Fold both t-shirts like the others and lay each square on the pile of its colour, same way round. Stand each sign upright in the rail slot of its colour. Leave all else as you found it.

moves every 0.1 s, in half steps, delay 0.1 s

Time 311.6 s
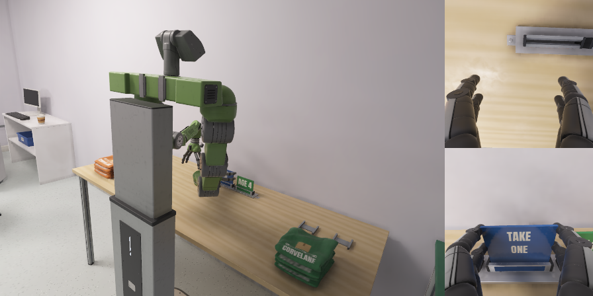C517 R516663648560515578579500439113t519436648i518565648m482565648r482436648e492631526 L460658667494599492579500439126t519574647i518426647m482426647r482574647e438599600

R501506498
R501508496
R501508496
R499506498
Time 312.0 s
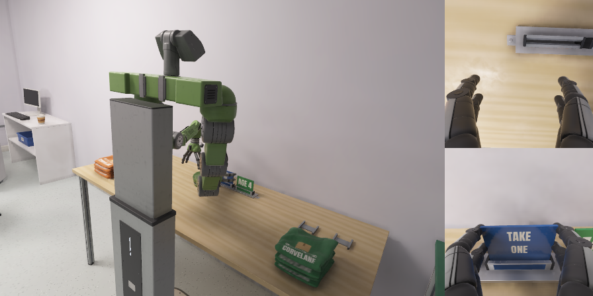C517 R516664648560515578579500439113t519436648i518565648m482565648r482436648e492630526 L460658667494599492579500439126t519574647i518426647m482426647r482574647e438599600

R499504498
R501504498
R501504498
hold
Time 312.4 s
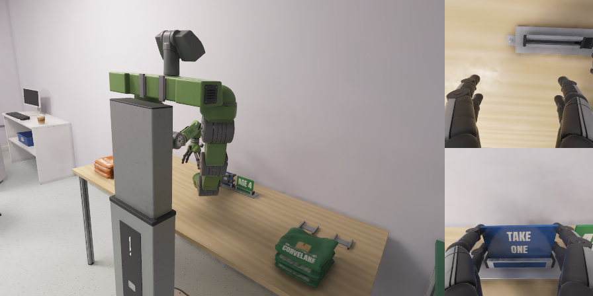C517 R516666648560515578579500439113t519436648i518565648m482565648r482436648e491630527 L460658667494599492579500439126t519574647i518426647m482426647r482574647e438599600

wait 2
Rt500514502i500479503m500477503r500522503
R501498496t499500500i500500501m500500501r500500501
Rt500499500i500501500m500501500r500499500
Rt500499500i500501500m500501500r500499500
Rt500499500i500501500m500501500r500499500
Rt500498501i500501501m500502501r500498501
Rt500498501i500502501m500502501
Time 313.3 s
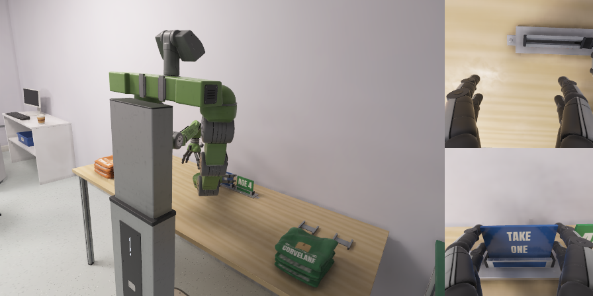C517 R516666648560515578579500439119t519433647i518568647m482568648r482433648e491630527 L460658667494599492579500439126t519574647i518426647m482426647r482574647e438599600

Ri500501501
Rt500497499i500501499m500500499r500500499
Ri500501499m500501499r500498499
Ri500502499r500497498
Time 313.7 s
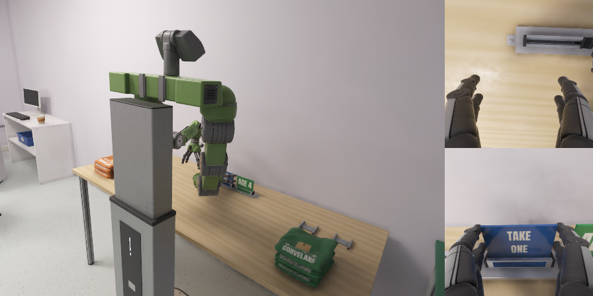C517 R516666648560515578579500439124t519430648i518570648m482570648r482431649e491630527 L460658667494599492579500439126t519574647i518426647m482426647r482574647e438599600

Rt500499499m500502499
Ri500502499m500502499r500498499
R501496498
R499496496
